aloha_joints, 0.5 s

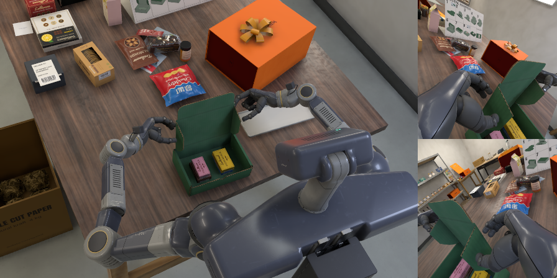R joints 55 54 -73 72 115 -58 1, 554 -125 180, -24 87 -43, 96 27 0, 40, tips 15 19 125, 24 74 125, 6 74 125, -10 40 66, -22 40 59. L joints 58 62 -86 75 128 -50 -3, 550 129 181, -22 -87 -44, -97 25 0, 40, tips 15 -19 124, 23 -74 125, 6 -74 125, -10 -40 66, -21 -39 59. Torso joints 691. Base. Camera -299 502 1496, 49 -30 -82, -39 -91 10
[1.020, 1.080, -1.498, 1.309, 2.228, -0.867, -0.053, 0.41, 0.015, -0.019, 0.124, 0.023, -0.074, 0.125, 0.006, -0.074, 0.125, -0.010, -0.040, 0.066, -0.021, -0.039, 0.059, 0.952, 0.943, -1.275, 1.265, 2.003, -1.010, 0.015, 0.42, 0.015, 0.019, 0.125, 0.024, 0.074, 0.125, 0.006, 0.074, 0.125, -0.010, 0.040, 0.066, -0.022, 0.040, 0.059, 0.691, 0.000, 0.000, 0.000]

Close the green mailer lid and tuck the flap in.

[1.024, 1.084, -1.474, 1.251, 2.237, -0.943, -0.111, 0.45, 0.015, -0.015, 0.125, 0.023, -0.078, 0.125, 0.006, -0.079, 0.125, -0.010, -0.040, 0.066, -0.021, -0.039, 0.060, 0.977, 0.979, -1.280, 1.291, 1.981, -0.996, 0.055, 0.45, 0.015, 0.015, 0.125, 0.024, 0.078, 0.125, 0.007, 0.078, 0.125, -0.010, 0.040, 0.066, -0.022, 0.040, 0.059, 0.692, 0.000, 0.000, 0.000]
